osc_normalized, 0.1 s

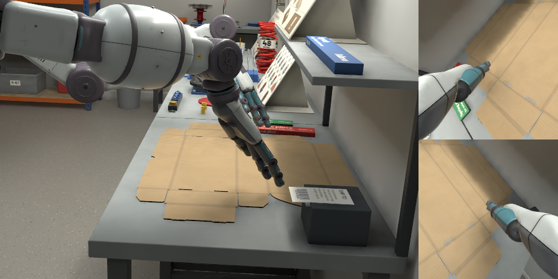R 856 -215 809, -31 -13 -94, 87 36 -34, 34, tips 72 128 91, 37 174 124, 6 190 125. L 857 352 805, -32 13 -94, -87 35 34, 34, tips 72 -128 92, 37 -174 124, 7 -190 126. Base. Camera 867 -1323 1221, -3 96 -29, 100 5 4

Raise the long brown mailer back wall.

[-0.001, -0.006, -0.036, 0.000, 0.000, 0.000, 0.43, 0.000, 0.000, 0.000, 0.000, 0.000, 0.000, 0.000, 0.000, 0.000, 0.003, -0.002, -0.039, 0.000, 0.000, 0.000, 0.44, 0.000, 0.000, 0.000, 0.000, 0.000, 0.000, 0.000, 0.000, 0.000, 0.000, 0.000, 0.000]
